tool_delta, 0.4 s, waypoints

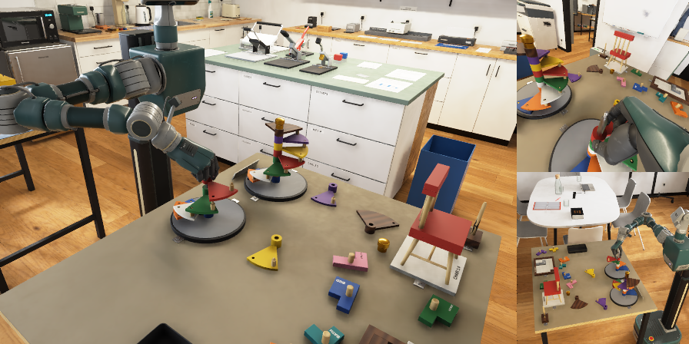R -121 474 849, 14 91 39, 94 -1 -33, 11, tips 16 28 124, 16 63 125, 7 45 63, -10 43 56, -22 42 51. Base. Camera 623, 2 48 88, 100 -4 0

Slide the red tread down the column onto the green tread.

R498501504500500500489t504537484i507463480m500500500r500499500l500500500 B500500500
